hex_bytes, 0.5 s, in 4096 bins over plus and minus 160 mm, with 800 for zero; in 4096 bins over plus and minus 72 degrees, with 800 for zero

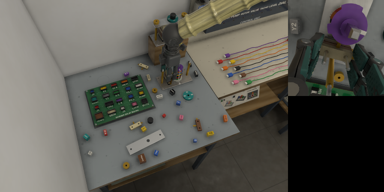R 104 789 635, 0 100 0, 35 0 -94, 51. Base. Camera 1679, -1 84 54, 100 2 0

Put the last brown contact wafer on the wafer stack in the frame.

8057FD804800800800683800800800
